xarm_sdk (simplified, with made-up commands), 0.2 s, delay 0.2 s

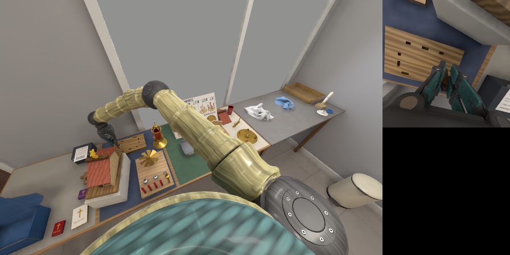R 885 156 93, -1 0 -100, 9 100 0, 13. Base. Camera 120 -41 824, 60 -35 -72, -50 -86 0
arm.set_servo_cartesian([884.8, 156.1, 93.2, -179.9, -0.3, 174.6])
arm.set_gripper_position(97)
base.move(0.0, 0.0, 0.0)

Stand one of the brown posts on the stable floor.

arm.set_servo_cartesian([885.5, 154.2, 92.4, -180.0, -0.2, 174.6])
arm.set_gripper_position(3)
base.move(-0.1, 0.0, 0.0)
